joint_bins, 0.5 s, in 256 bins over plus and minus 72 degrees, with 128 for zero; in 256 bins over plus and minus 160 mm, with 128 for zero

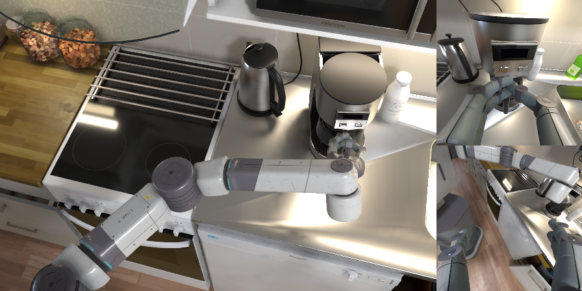R joints 75 55 -30 95 -57 96 -152, 479 -210 382, 0 80 -60, 94 20 27, 126, tips 0 -75 146, 12 74 147, -12 74 147. L joints 99 15 -78 60 -163 92 -12, 827 205 245, 68 63 -38, 68 -73 0, 0, tips 0 5 144, 12 -2 146, -12 -2 146. Torso joints 242. Camera 226 -208 1332, 25 47 -85, 82 -57 -7

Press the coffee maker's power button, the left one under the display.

128 128 128 128 128 128 128 255 128 128 128 128 128 128 128 128 128 128 129 128 129 128 128 128 1 128 137 132 128 120 131 128 120 131 128
